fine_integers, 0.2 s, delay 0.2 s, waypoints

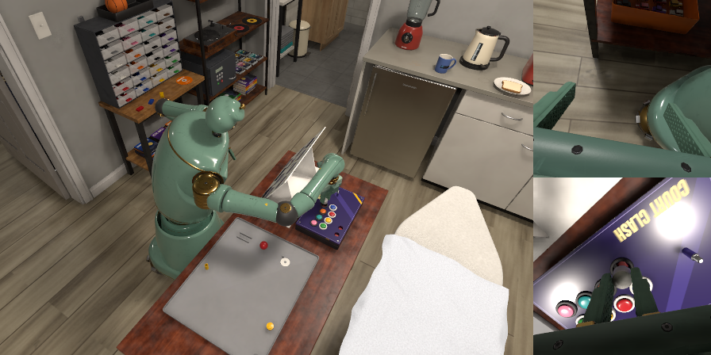R 662 -162 812, 0 0 -100, 84 54 0, 23. L 209 352 558, 49 -42 -77, -65 -76 0, 110. Base. Camera 315 -1135 1930, 6 70 -71, 100 -6 3
66214,-16243,81193,15109,27523,-63,2271,20942,35248,55799,25802,-9585,9356,11000,0,0,0

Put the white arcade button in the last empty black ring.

66214,-16243,79593,15109,27527,-66,0,20846,35262,55822,25980,-9480,9289,11000,20,-53,6
